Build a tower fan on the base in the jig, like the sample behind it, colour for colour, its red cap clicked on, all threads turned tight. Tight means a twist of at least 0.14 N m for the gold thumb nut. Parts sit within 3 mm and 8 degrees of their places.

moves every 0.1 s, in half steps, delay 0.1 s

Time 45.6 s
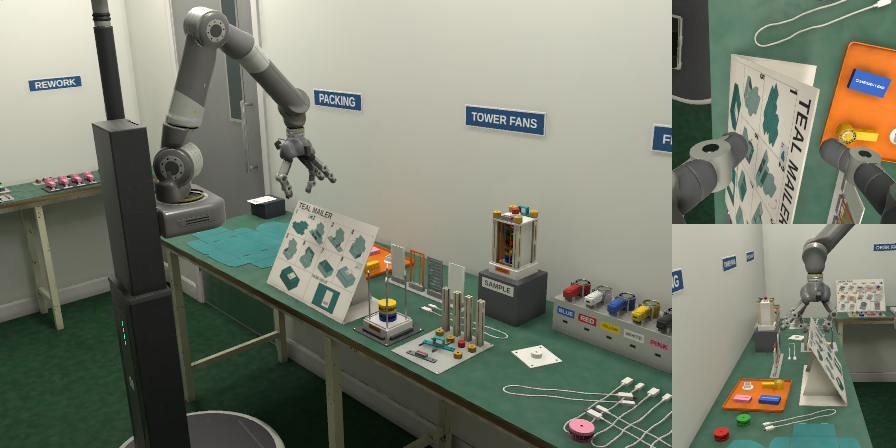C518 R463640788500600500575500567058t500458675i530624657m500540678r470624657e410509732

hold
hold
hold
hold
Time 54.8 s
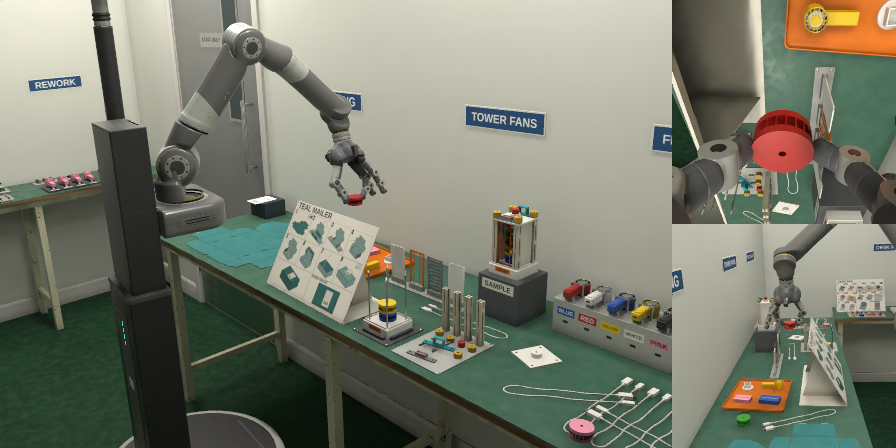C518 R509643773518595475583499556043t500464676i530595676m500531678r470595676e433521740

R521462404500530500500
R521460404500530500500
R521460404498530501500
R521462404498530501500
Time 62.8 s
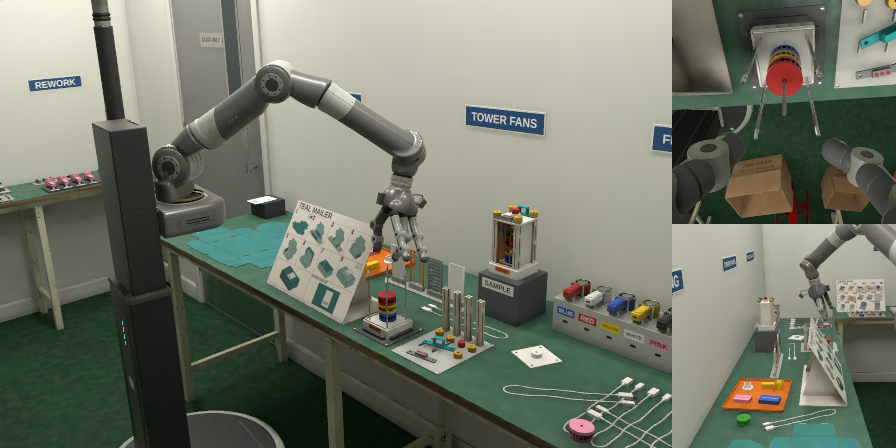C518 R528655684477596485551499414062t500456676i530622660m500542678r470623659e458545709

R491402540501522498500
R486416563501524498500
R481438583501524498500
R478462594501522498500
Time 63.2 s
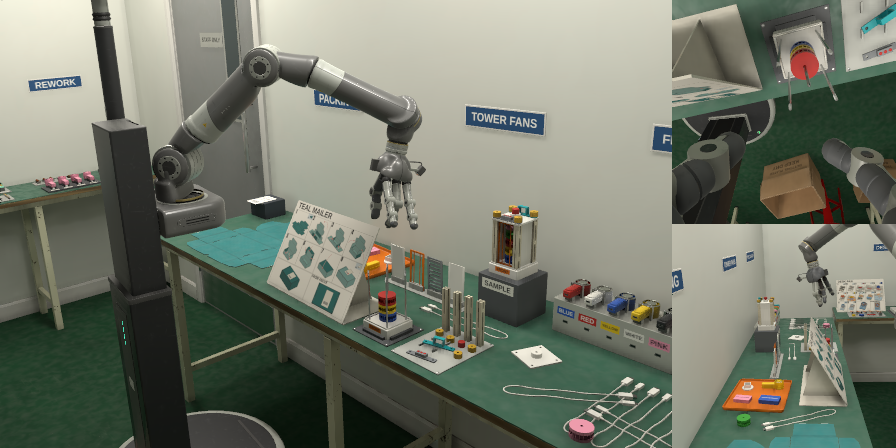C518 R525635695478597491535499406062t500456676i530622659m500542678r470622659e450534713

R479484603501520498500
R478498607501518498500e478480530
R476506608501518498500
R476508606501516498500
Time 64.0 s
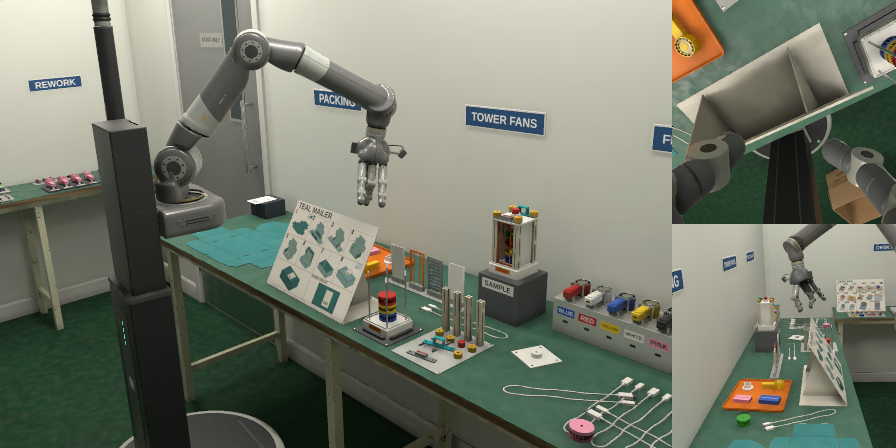C518 R515634742481598498508500400062t500456676i530622659m500542678r470622659e440525729

R476508608501518496500
R476508606501516496500e492496530
R478508605501516498500
R478508605501516498500
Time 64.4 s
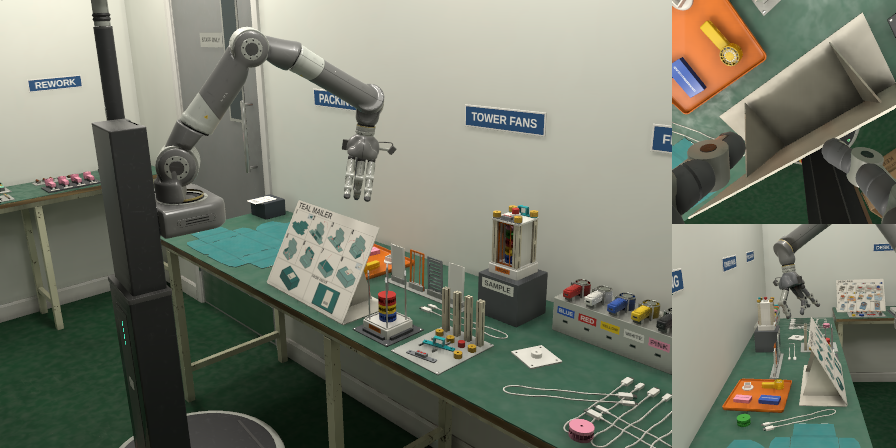C518 R510636766484599500494499400062t500456676i530622659m500542678r470622659e438523737

R476510608501516496500
R476510608499516496500
R476508608499518496500
R478508605501518496500
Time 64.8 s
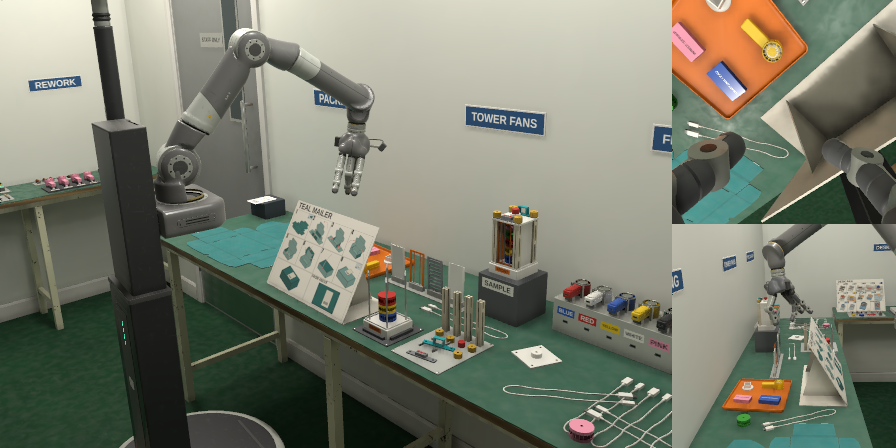C518 R505638787486599502483499401062t500456676i530622659m500542678r470622659e437524746

R476510606501516496500
R476508608501516496500e503518543
R476510608501516498500
R478510605501516498500
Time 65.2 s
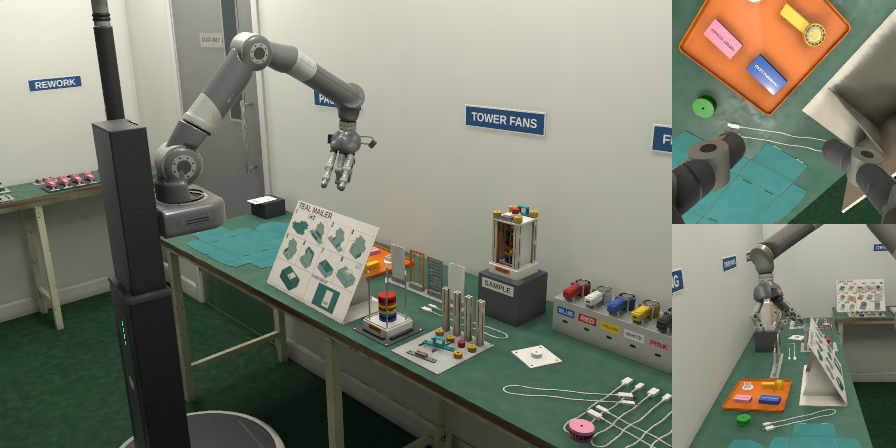C518 R500640814489599503468499405062t500456676i530622659m500542678r470622659e436527757

R478510605499516496500
R476512608499516496500
R476516608499518496500
R478530601498520494500
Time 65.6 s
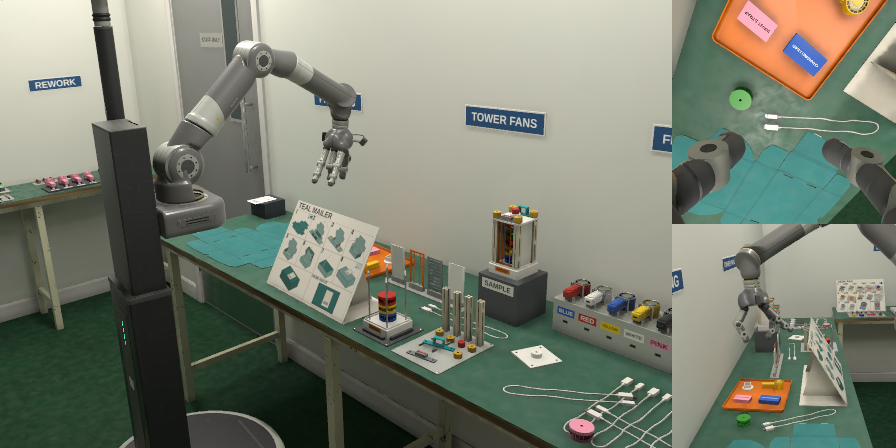C518 R494643838492600503456499410062t500456676i530622659m500542678r470622659e436534770

R478546594500520494500
R481564581501520496500e504552555
R486582565499522496500e507558552
R491596547499522496500e506558548
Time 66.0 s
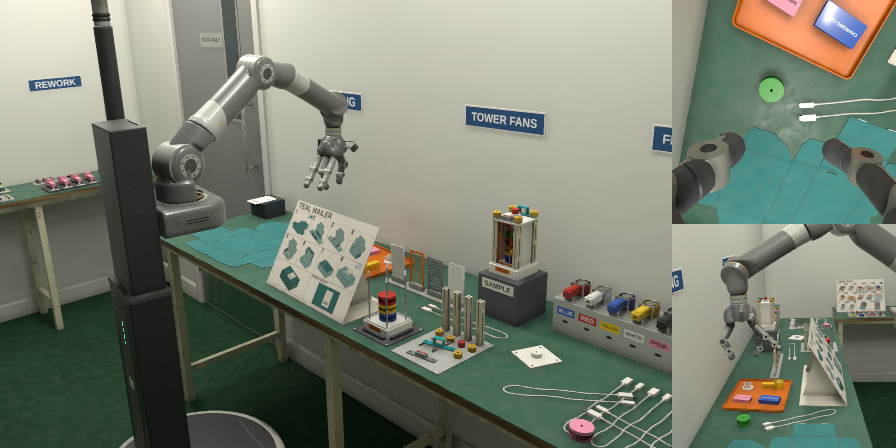C518 R490655857495600502442499418062t500456676i530622659m500542678r470622659e436545784

R494604529498520494500
R498608513499518496500e492556544
R501612502499518496500e482558549
R501608498499516496500e477558549
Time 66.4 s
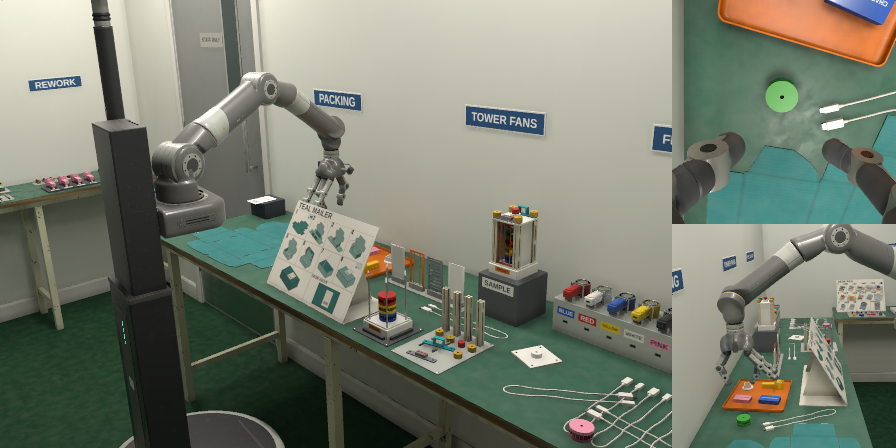C518 R489678863497600500430498428062t500456676i530622659m500542678r470622659e436559795

R501598498501514496500e473560550
R503578497501512496500e476552539
R501552498499508498500e483540526
R501526498e488522516
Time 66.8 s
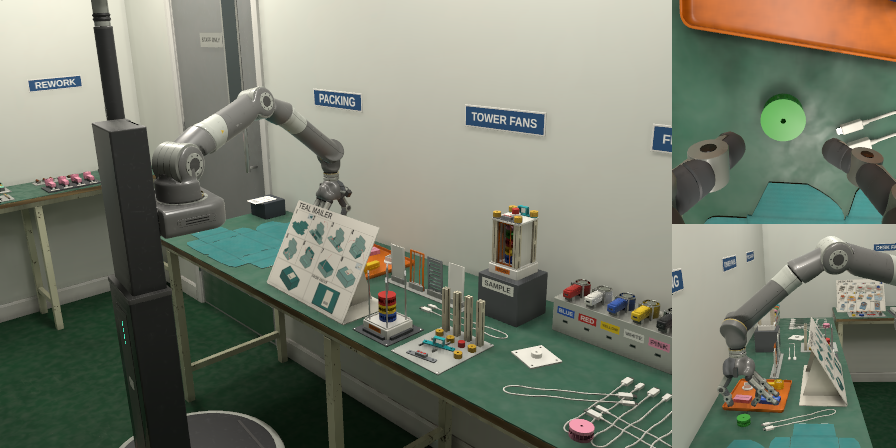C518 R489697863500600499423499436062t500456676i530622659m500542678r470622659e431572805

R501510498
hold
hold
hold
R498508501
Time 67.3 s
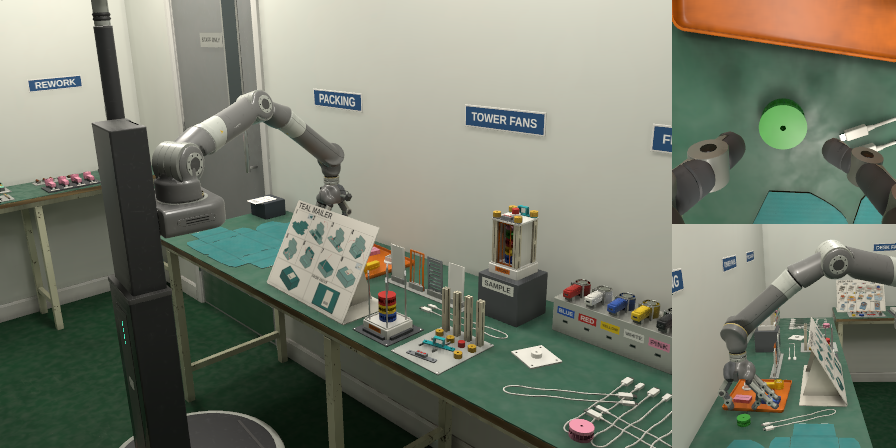C518 R489700863500600500423500436062t500456676i530622659m500542678r470622659e429575808

R496520501e492516509
R498530501e489524512
R500534500e495528510
R502534499e501524504
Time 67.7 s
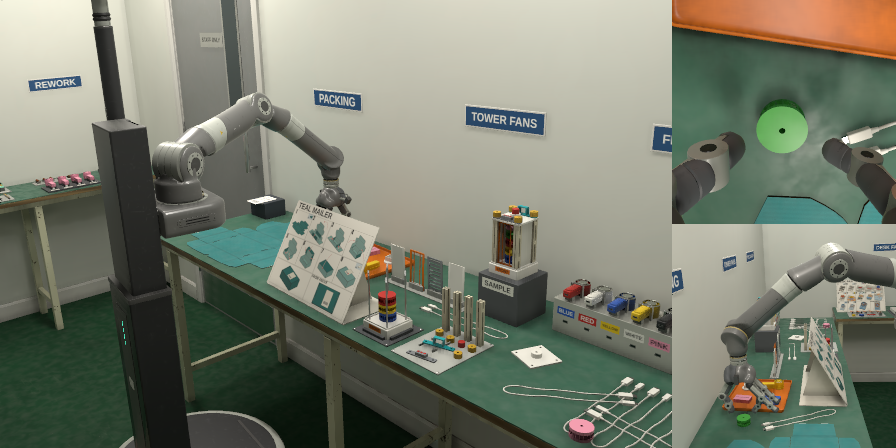C518 R488704863500600500423499437062t500456676i530622659m500542678r470622659e428578809

R502534499
R500526500
R499520498
hold
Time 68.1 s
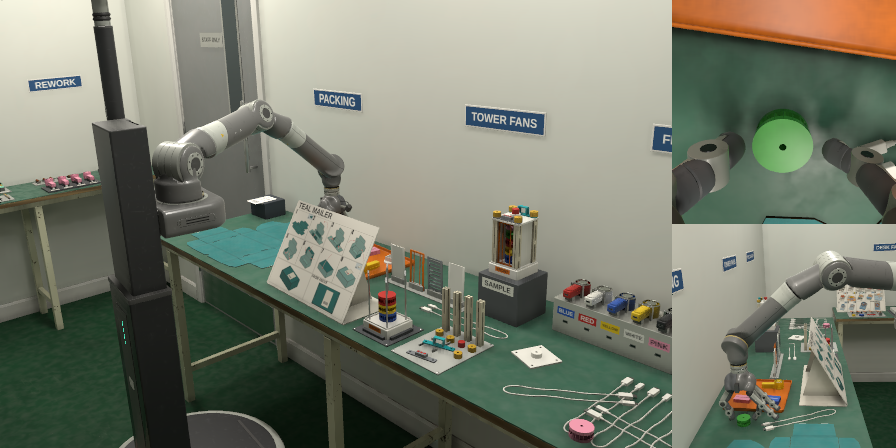C518 R489711863500600499423499436062t500456676i530622659m500542678r470622659e429584810

R500502500
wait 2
Rt500504500i500502498m500496500r500502498
Rt500505500m500495500
Rm500495500
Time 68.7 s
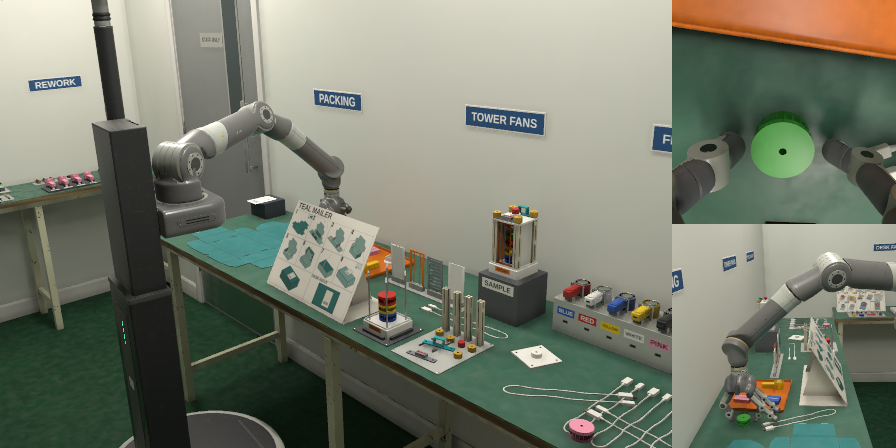C518 R489712863500600500423500436061t500457676i530622659m500541678r470622659e429585810

Rt500505500i500503497m500495500
Rt500505500m500495500
Rt500505500m500495500
Rt500505500m500495500
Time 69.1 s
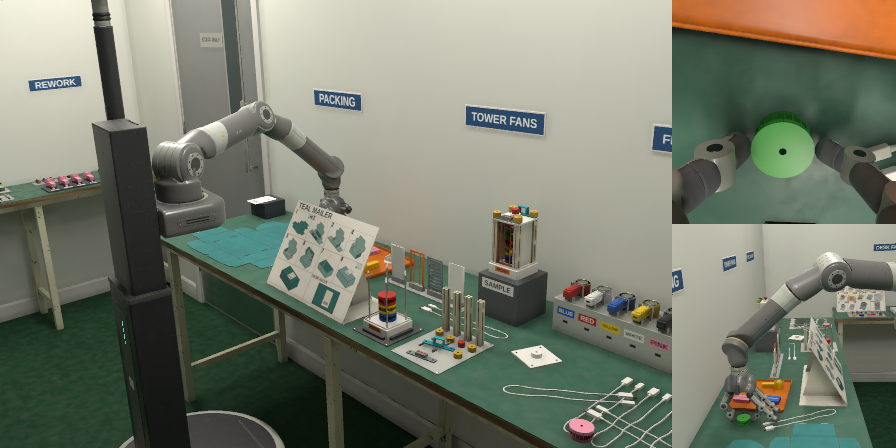C518 R489712863500600500423500436049t500462676i530621660m500535678r470621660e429585810

Rt500501500m500498500
Rt500504499i500503498m500492498r500502498
Rt500508498i500499501m500486496r500498502
Rt500510497i500494505m500483495r500494505
Rt500510497i500492506r500492506
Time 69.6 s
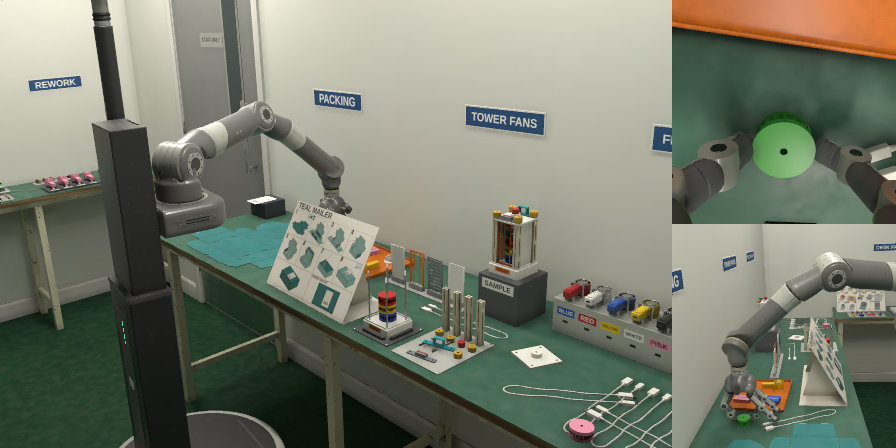C518 R489712863500600500423500436044t500465676i530622660m500532678r470620661e429585810

Rt500511498i500491507m500484496r500492506
Rt500511498i500493505r500493505
Ri500492505m500483496r500493504
R500496500i500495503r500494504
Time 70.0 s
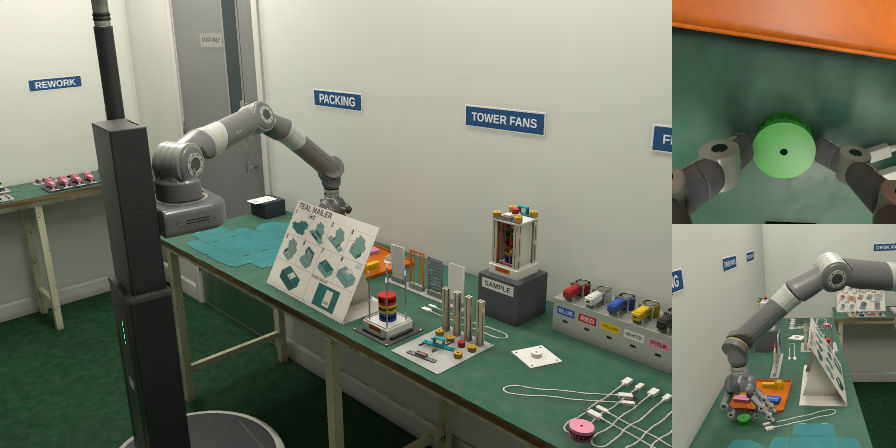C518 R489712863500600500423500436043t500465676i530612667m500532678r470611668e429585810

R500480500i500495503r500495503
R500458500i500494503r500494503
R500428500r500497502
R499406498i500495502r500497502
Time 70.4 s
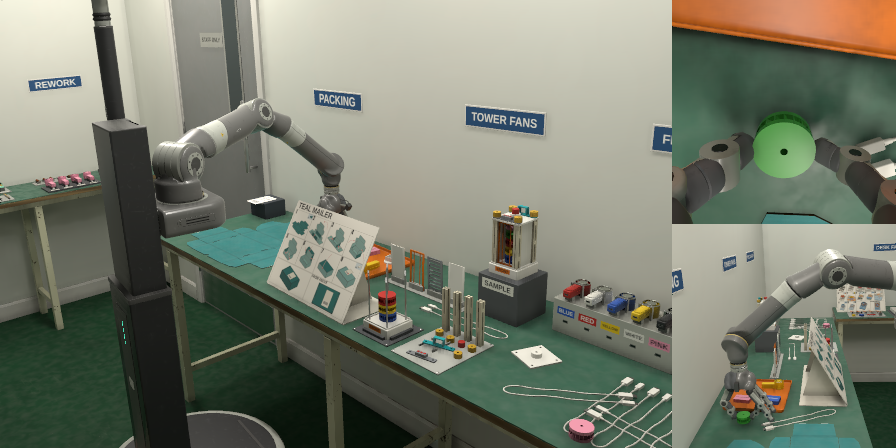C518 R489709863500600500423500436043t500465676i530606671m500532678r470605672e428581810

R500394500500502500500i500495502r500497501
R500390500i500495502r500499500
R502390493i500495502r500499500
R502392487r500497501
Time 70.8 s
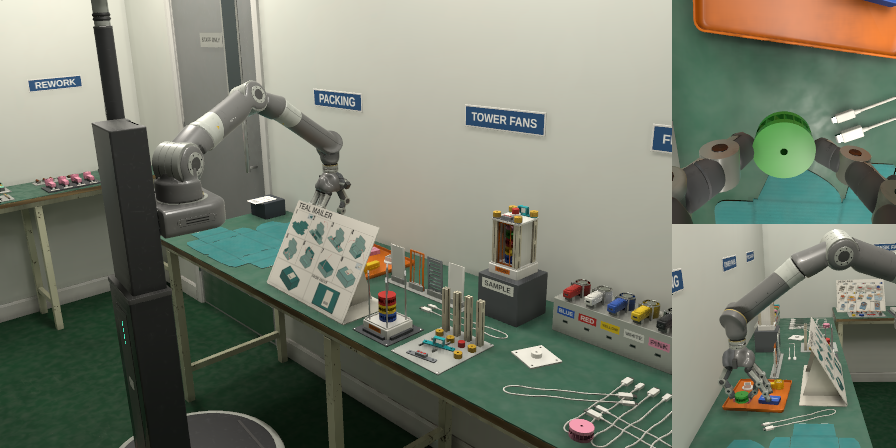C518 R489685863500600500422501437043t500465676i530598675m500532678r470600674e424566807

R505396474
R510402457r500496502
R514414437e496432453
R518426421
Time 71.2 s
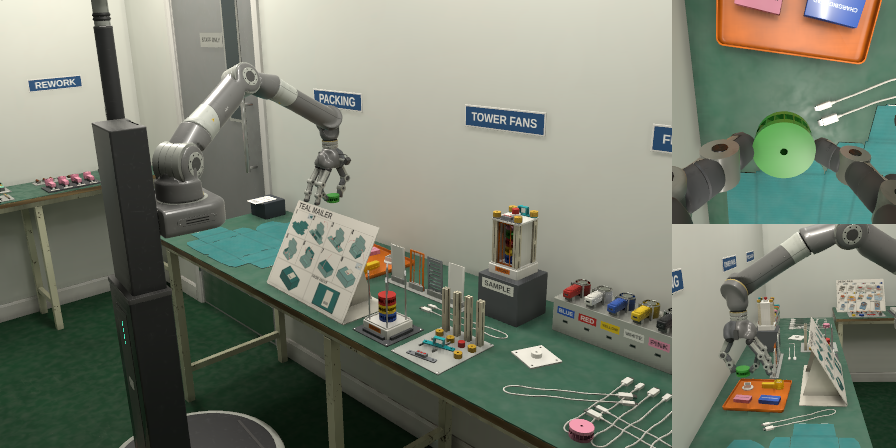C518 R490662858500600500422501437043t500465676i530595676m500532678r470597675e420551801

R520444408
R522460401
R523472397
R522478395
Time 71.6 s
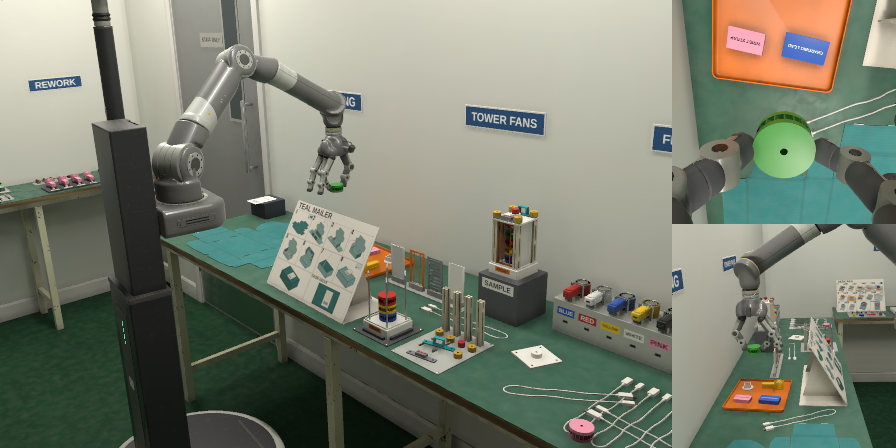C518 R494649838500600500422501437043t500465676i530594676m500532678r470596676e419537789

R522482393
R522482393
R522482395
R522482395
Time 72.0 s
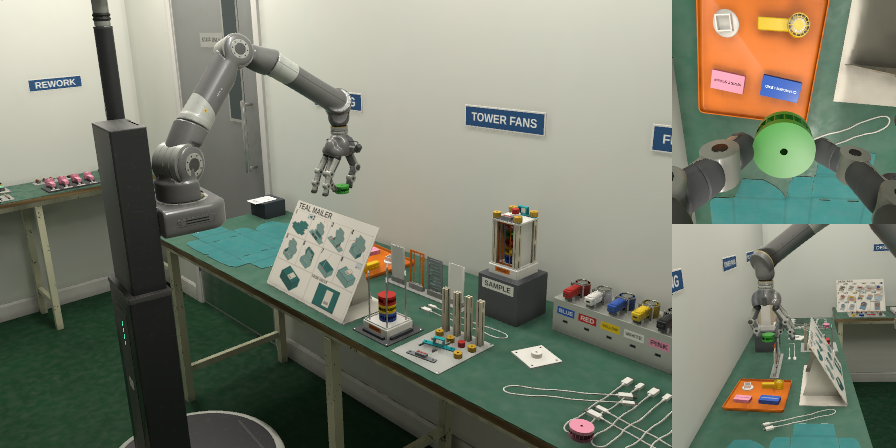C518 R499645814500600500422500437043t500465676i530594676m500532678r470596676e420528778

R522482395
R524482394498500501500
R524482394
R522482395
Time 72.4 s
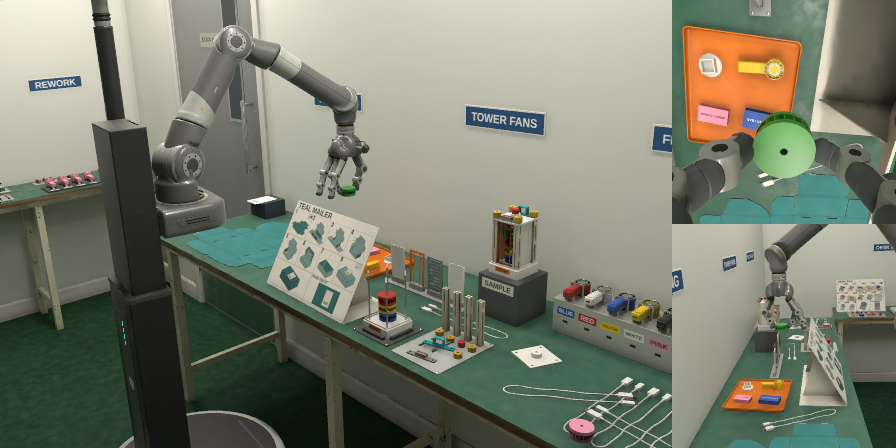C518 R504641791500600500422500437043t500465676i530594676m500532678r470596676e421523768

R522482395
R522482395
R522482395e512490457
R522482395
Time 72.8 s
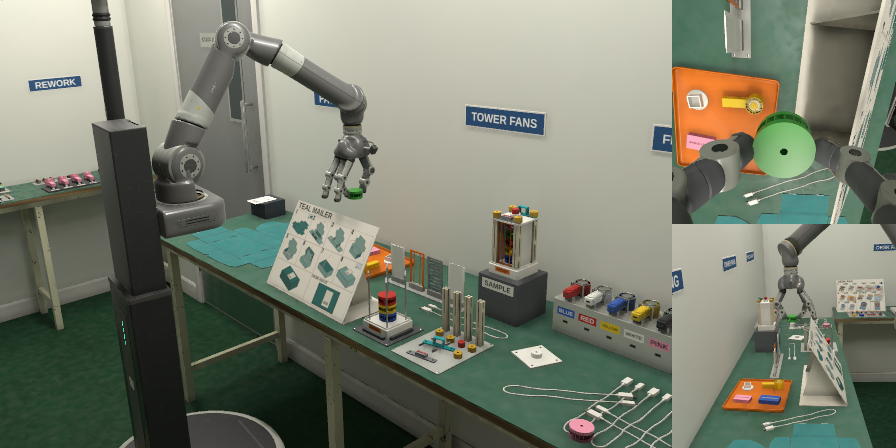C518 R509637767500600500422500437043t500465676i530594676m500532678r470596676e423520759

R522480393
R522480395
R522482395
R522484395
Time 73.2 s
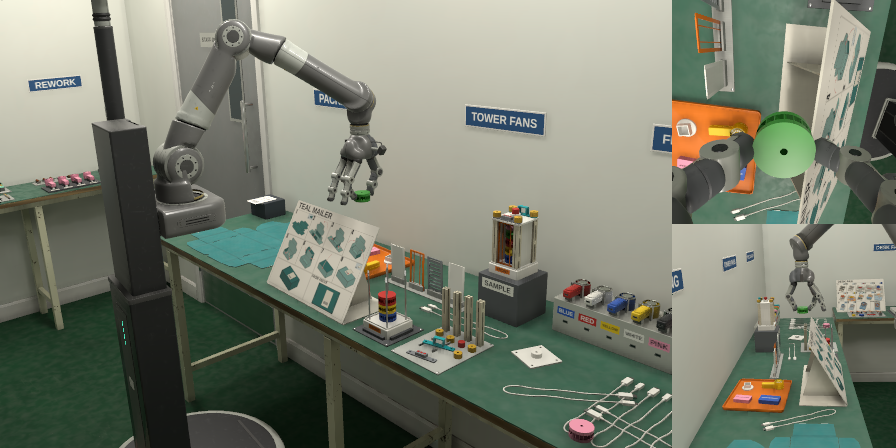C518 R514632744500600500422500437043t500465676i530594676m500532678r470596676e426519750

R522482395
R522482395
R522482395
R522486395
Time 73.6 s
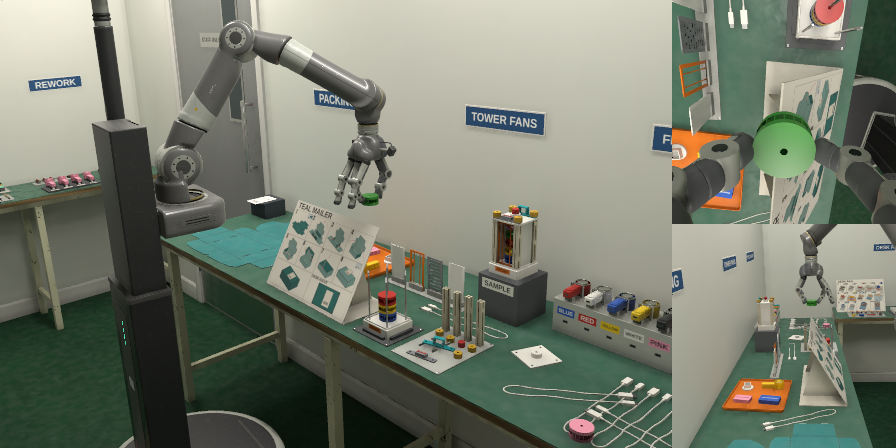C518 R519629720500600500422500437043t500465676i530594676m500532678r470596676e431520743

R522498395
R523516397
R520544408
R517568424
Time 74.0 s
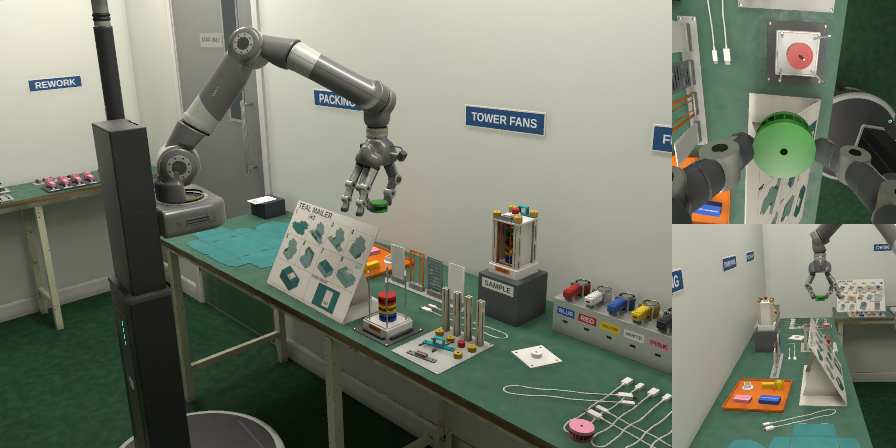C518 R524628697499600500422500437043t500465676i530594676m500532678r470596676e440525735

R511588447
R507598469
R503600489e535536485
R500590500
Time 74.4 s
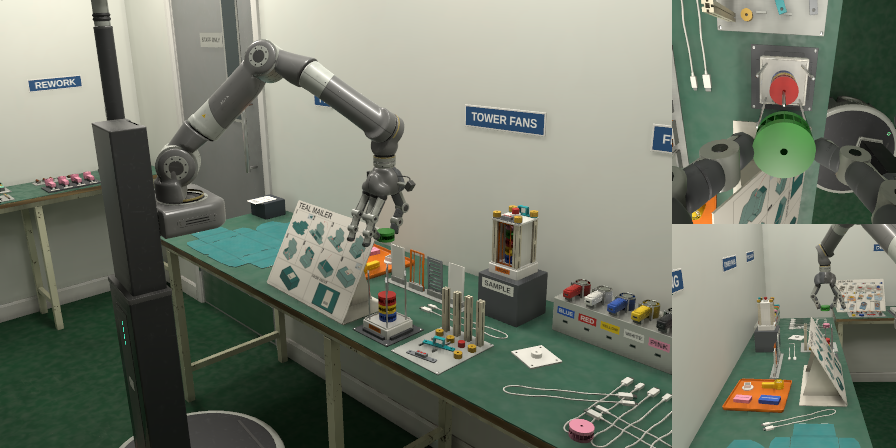C518 R527647684499600500422499437043t500465676i530594676m500532678r470596676e451534729

R499566502
R499540502
R499518502
hold
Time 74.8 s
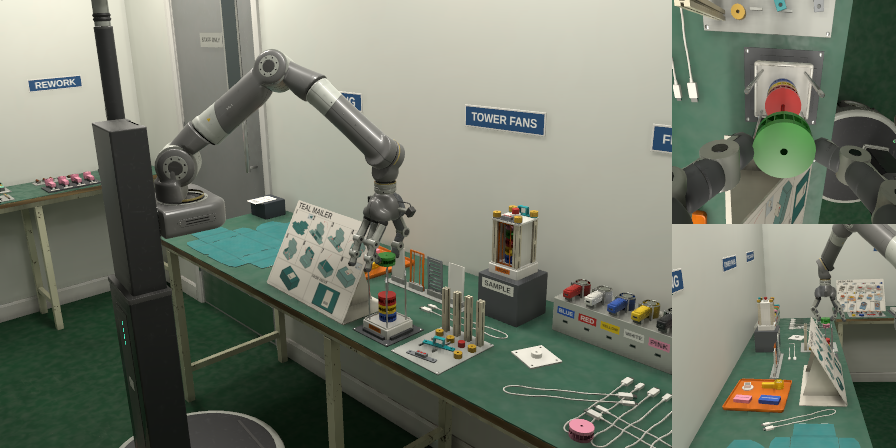C518 R527662684499600500422499437043t500465676i530594676m500532678r470595676e456540728

hold
hold
hold
R500500500
R500504500
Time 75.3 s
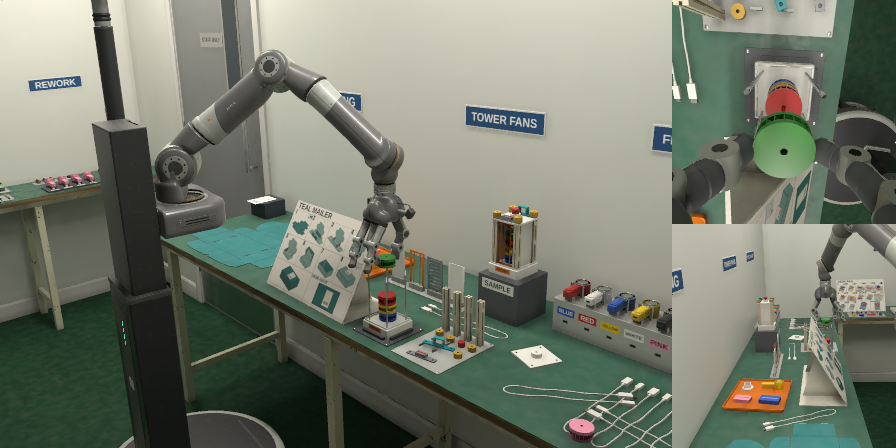C518 R527662684500600500422500437043t500465676i530594676m500532678r470595676e456540728

R500508500
R500510500
R498510501
R498510501
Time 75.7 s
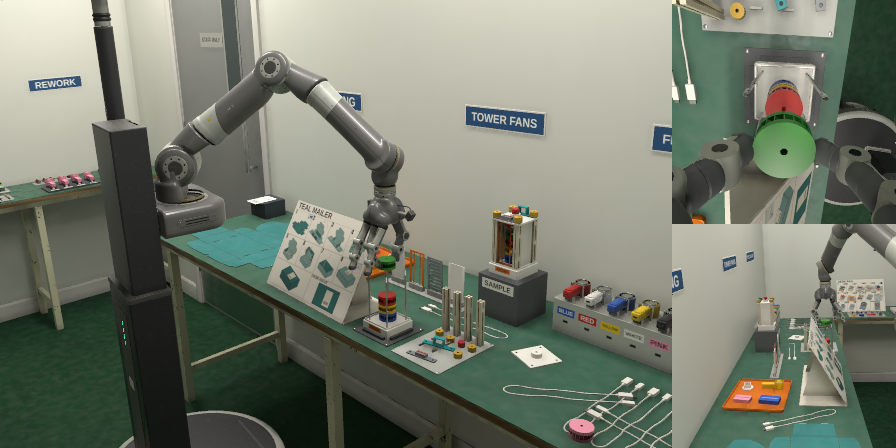C518 R527664684500600500422500437043t500465676i530594676m500532678r470595676e457541728

R500510500
R500510500
R500510500
R500508500
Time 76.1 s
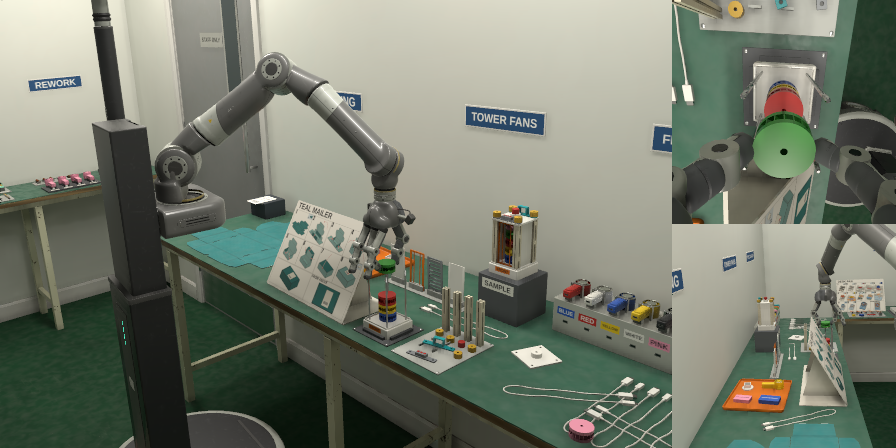C518 R527666684500600500422500437043t500465676i530594676m500532678r470595676e457542728

R500506500
hold
hold
hold
R500510500
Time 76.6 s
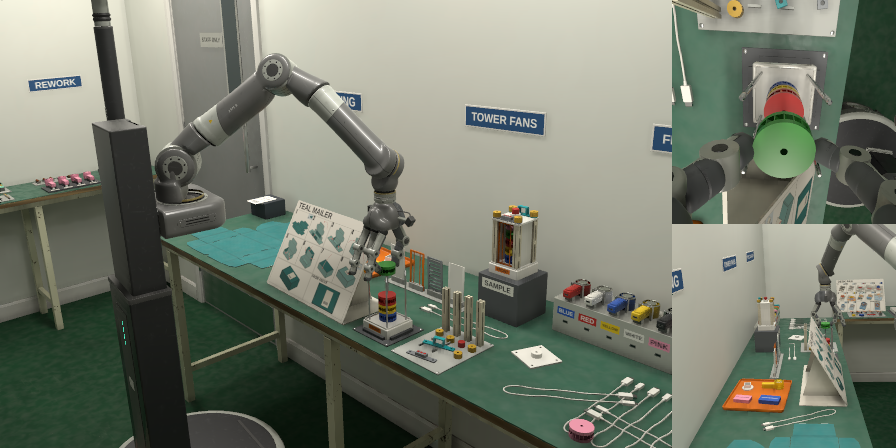C518 R527668684500600500422500437043t500465676i530594676m500532678r470595676e458542727

R500522500
R500540500
R500554500
R500556500
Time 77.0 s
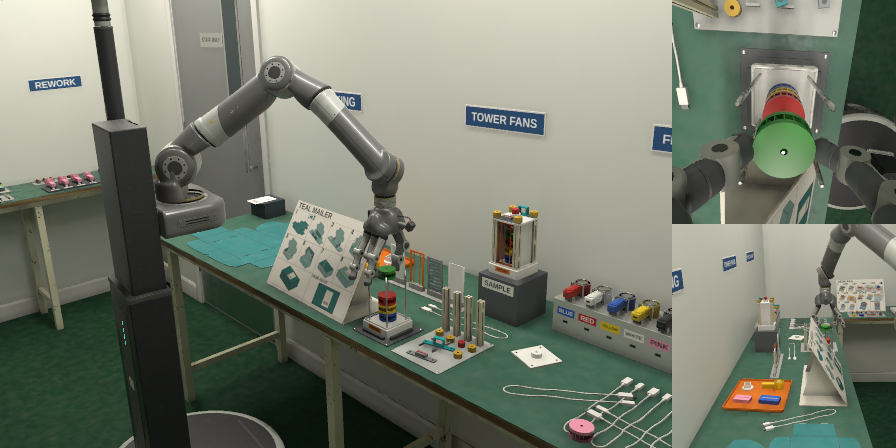C518 R527671684500600500422500437043t500465676i530594676m500532678r470595676e460545727

R500546500
R500530500
R498518501
hold
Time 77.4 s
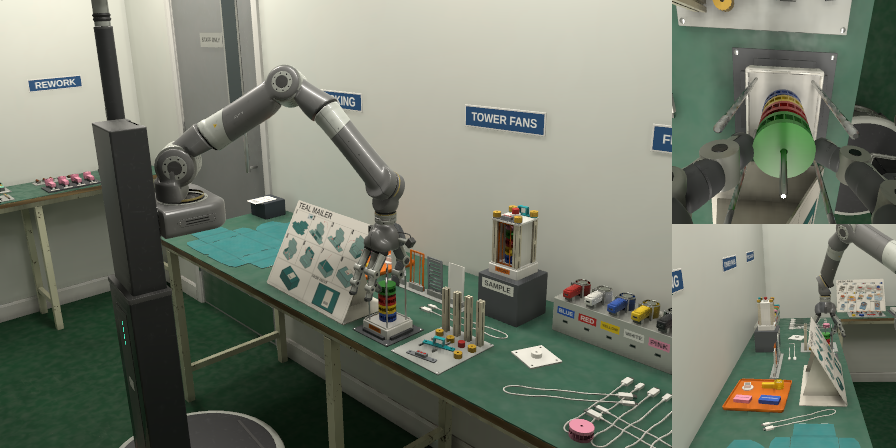C518 R527683684500600500422499437043t500465676i530594676m500532678r470595676e464550726

R500502500
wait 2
Rt500508498m500487497r500499500
Rt500503499m500496499
Rt500499500m500501500r500501500
Rt500498500m500502500r500501500
Rt500497500m500503500
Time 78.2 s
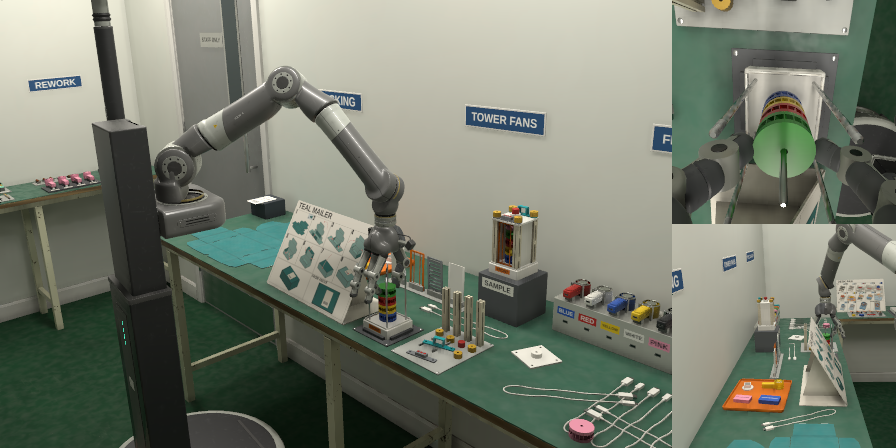C518 R527684684500600500422500437045t500465676i530594676m500533678r470595676e464551726

Rt500496500m500504500
Rt500494500i500514493m500506500r500514492
Ri500517491r500521487
Rt500497500i500517490r500520487
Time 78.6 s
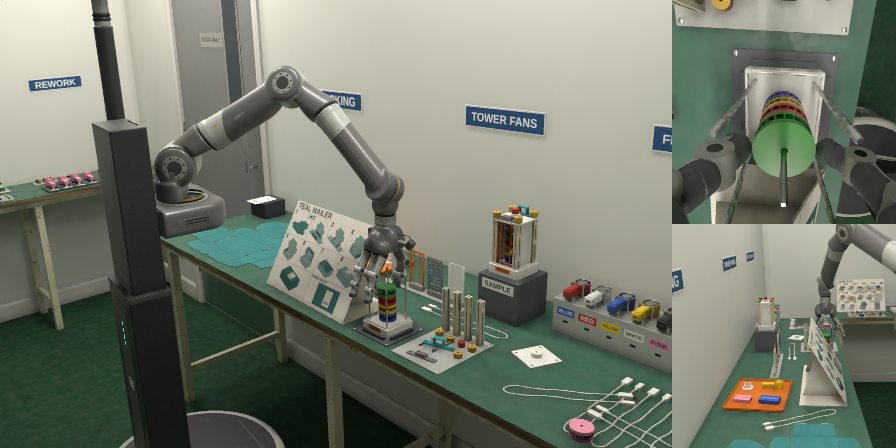C518 R527684684500600500422500437054t500461676i530597675m500538678r470598675e464551726

Ri500516489m500501500r500515489
Ri500513490r500510492
Ri500510492
Rr500504497
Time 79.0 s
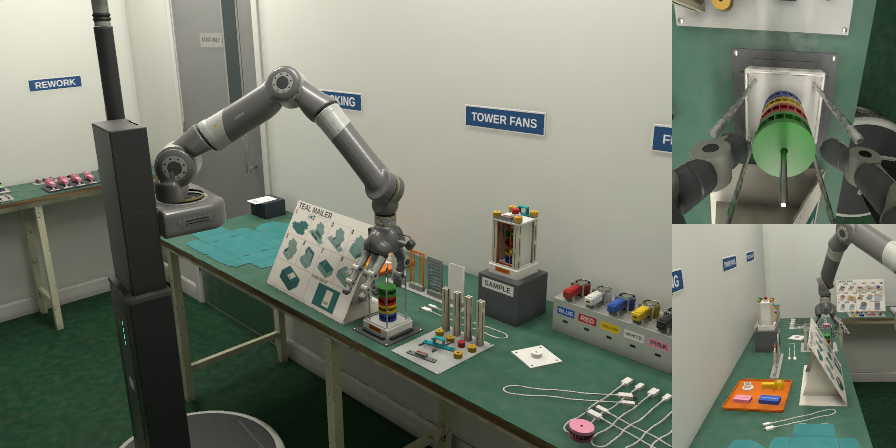C518 R527684684500600500422500437059t500458676i530617663m500540678r470619661e464551726

hold
hold
R500480500i500501499
R500456500
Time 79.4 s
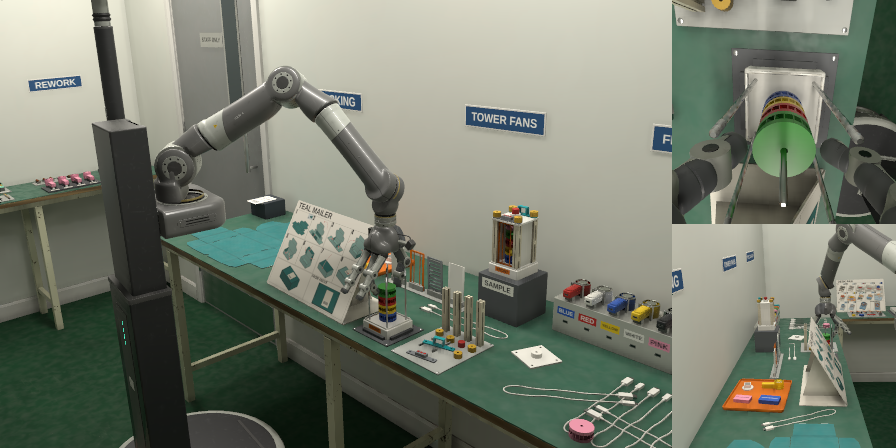C518 R527684684500600500422500437059t500458676i530624658m500540678r470625657e464551726

R498426501
R498404501
R500402500
R500414500
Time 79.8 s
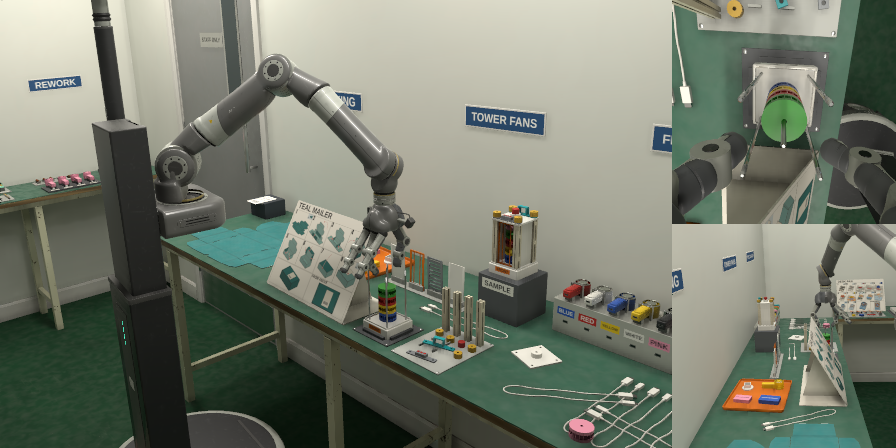C518 R527666684501600499422500437059t500458676i530625657m500540678r470625657e458543728

R500438500
R500462500
R500484500
R502496499
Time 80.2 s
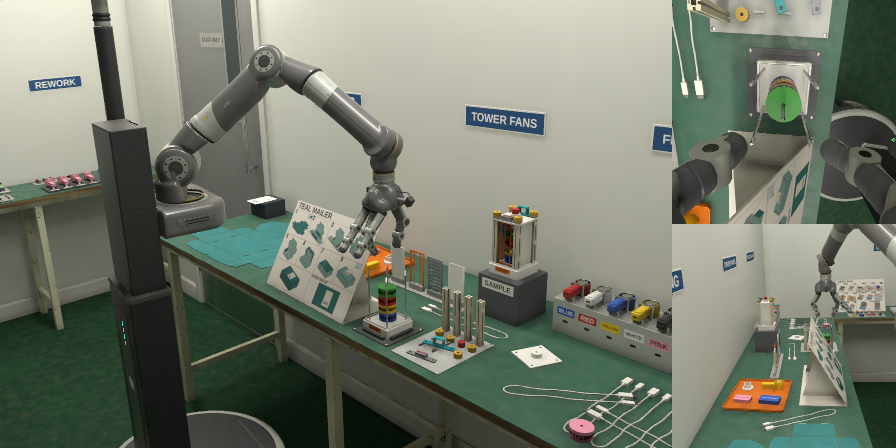C518 R527654684500600499422500437059t500458676i530625657m500540678r470625657e453537729

hold
R500500500
hold
B498500496
B496500488
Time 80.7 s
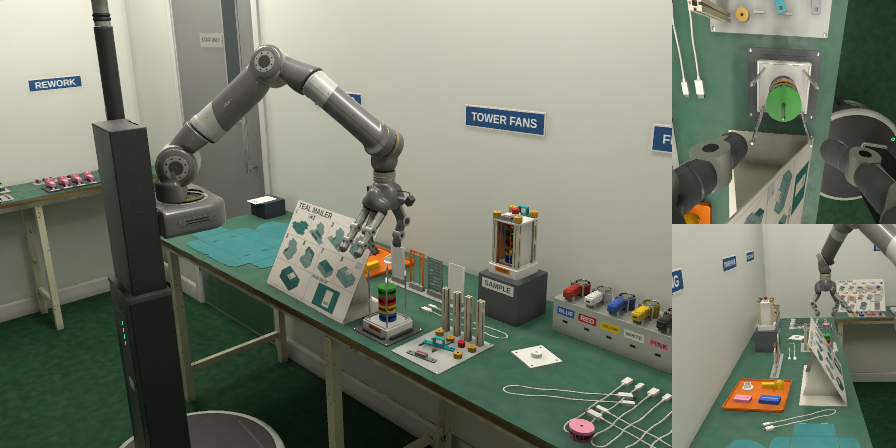C518 R527654684500600500422500437059t500458676i530625657m500540678r470625657e453537729

B493500479
R499500496 B490500471
B487500463
B484501455
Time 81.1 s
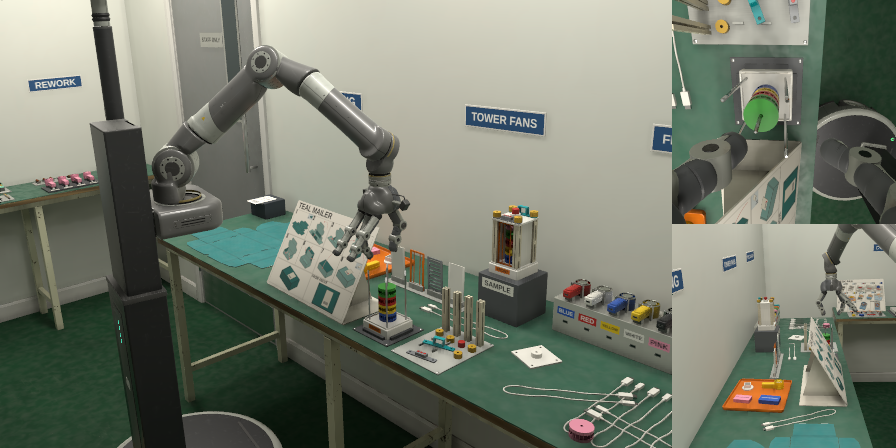C518 R523654676500600499420499440059t500458676i530625657m500540678r470625657e451537723

B481501449
R498498496 B479501444
B477501438
B476502432
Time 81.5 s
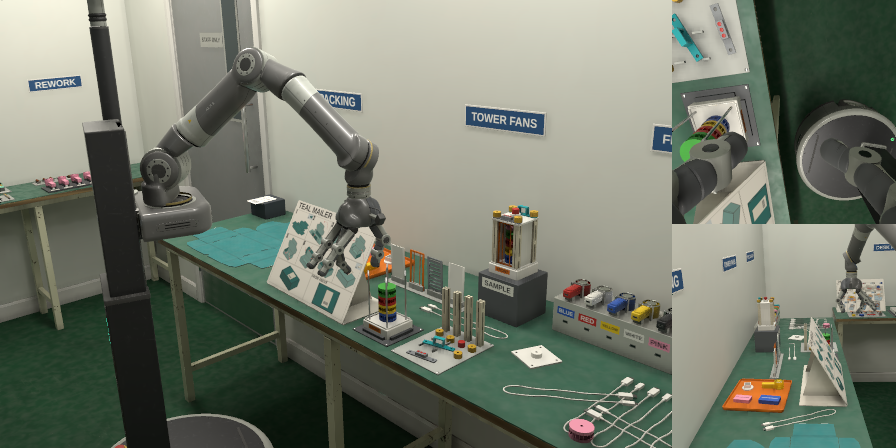C518 R506654646500600500411500455059t500458676i530625657m500540678r470625657e443537706

B474502427
R497500500 B473502425
R498500501 B472502423
B471502421
